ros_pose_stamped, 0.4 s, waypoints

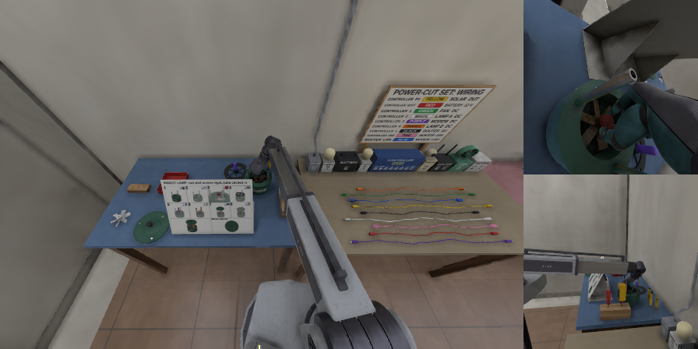R 660 392 87, 18 10 -98, -86 49 -11, 3, tips 15 30 122, 16 64 123, 7 32 71, -8 28 65, -17 31 57. Base. Camera 29 192 893, 62 17 -77, 27 -96 0
pose: {position: {x: 0.6604, y: 0.3919, z: 0.0866}, orientation: {x: -0.504, y: 0.857, z: -0.002, w: 0.105}}
gripper: {position: 0.0033}
thumb: {thumb_x: 0.0149, thumb_y: 0.0299, thumb_z: 0.1222}
index: {index_x: 0.0158, index_y: 0.0641, index_z: 0.1225}
middle: {middle_x: 0.0068, middle_y: 0.0322, middle_z: 0.0711}
ring: {ring_x: -0.0081, ring_y: 0.0283, ring_z: 0.0651}
little: {little_x: -0.0170, little_y: 0.0311, little_z: 0.0568}
base: {forward: 0.0000, left: 0.0000, turn_left: 0.000}

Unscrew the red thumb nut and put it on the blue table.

pose: {position: {x: 0.6611, y: 0.3908, z: 0.0867}, orientation: {x: -0.688, y: 0.719, z: 0.020, w: 0.097}}
gripper: {position: 0.0000}
thumb: {thumb_x: 0.0173, thumb_y: 0.0425, thumb_z: 0.1186}
index: {index_x: 0.0172, index_y: 0.0537, index_z: 0.1197}
middle: {middle_x: 0.0069, middle_y: 0.0329, middle_z: 0.0698}
ring: {ring_x: -0.0082, ring_y: 0.0291, ring_z: 0.0635}
little: {little_x: -0.0162, little_y: 0.0310, little_z: 0.0579}
base: {forward: 0.0001, left: -0.0001, turn_left: 0.000}
